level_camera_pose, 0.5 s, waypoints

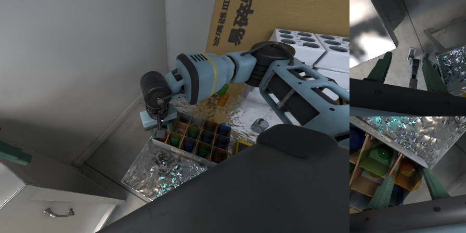R -53 399 237, -2 100 0, -92 -2 -39, 57. L -355 252 68, -1 100 -1, 89 1 46, 57. Base. Head -26 52. Camera 473, 0 79 62, 100 0 0
R487600309498600500408498461057 L411563267499600499589501546057 B500500500 E500500

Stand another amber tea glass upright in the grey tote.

R489593311
